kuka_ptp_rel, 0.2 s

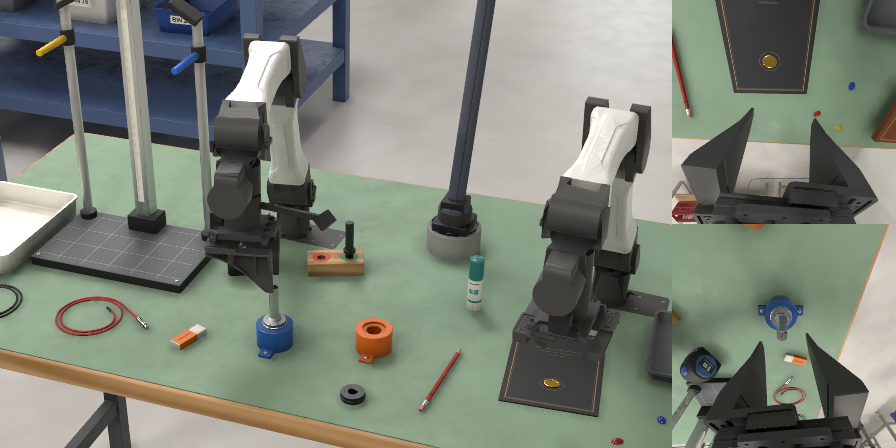R joints 13 20 80 77 90 87, 410 -174 125, 5 0 -100, 96 28 4, 55. L joints 1 26 74 81 91 -1, 397 298 112, -3 3 -100, 5 100 2, 75. Camera 1753 497 1047, -81 -34 -48, -39 92 0

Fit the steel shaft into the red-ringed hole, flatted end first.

R: PTP_REL {A1 0.09, A2 -0.02, A3 0.65, A4 -0.56, A5 0.00, A6 0.22}
